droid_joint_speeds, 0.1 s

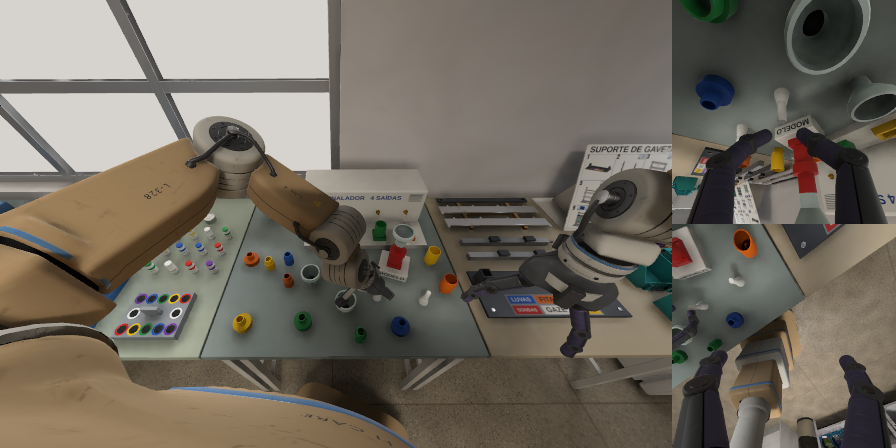R joints 136 17 -137 116 -44 32 -73, 337 -198 236, -10 3 -99, -27 -96 0, 126, tips 0 -74 146, 0 74 147. L joints 91 6 -118 104 -48 -35 61, 415 30 83, 46 -26 -85, 50 87 0, 27, tips 0 22 146, 0 -22 146. Torso joints 564. Base. Head 21 45. Camera 94 28 616, 65 25 -72, 36 -93 0

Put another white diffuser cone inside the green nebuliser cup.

[0.00, 0.00, 0.00, 0.00, 0.00, 0.00, 0.00, 0.00, 0.000, 0.000, 0.000, 0.000, 0.000, 0.000, -0.04, 0.00, -0.03, -0.05, 0.08, 0.01, -0.12, 0.78, 0.000, 0.000, 0.000, 0.000, 0.000, 0.000, 0.000, 0.000, 0.000, 0.00, 0.00, 0.00]
